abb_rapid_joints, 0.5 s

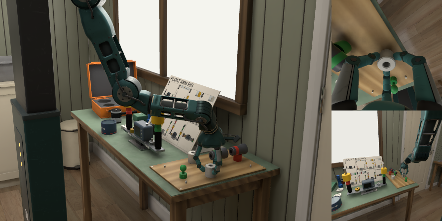R joints 33 14 69 37 -64 111, 455 -175 31, 0 0 -100, -91 -42 0, 35, tips 0 -27 152, 22 13 152, -22 13 152. Torso joints 767. Base. Camera -346 -1297 635, 46 85 -27, 88 -48 0
MoveAbsJ [33.2,14.0,68.6,37.1,-63.9,110.9], vmax, fine, tool0;
g_MoveTo 35.4;
Set_thumb [0.0,-26.7,151.7];
Set_index [22.3,12.9,151.5];
Set_middle [-22.1,12.8,151.7];
Set_torso [766.8];
Set_base [0.0,0.0,0.0];

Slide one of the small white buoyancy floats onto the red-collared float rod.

MoveAbsJ [32.6,12.9,75.1,35.7,-68.1,114.4], vmax, fine, tool0;
g_MoveTo 20.8;
Set_thumb [0.0,-16.8,147.7];
Set_index [10.2,5.4,145.6];
Set_middle [-9.1,5.8,146.7];
Set_base [0.1,0.0,0.0];
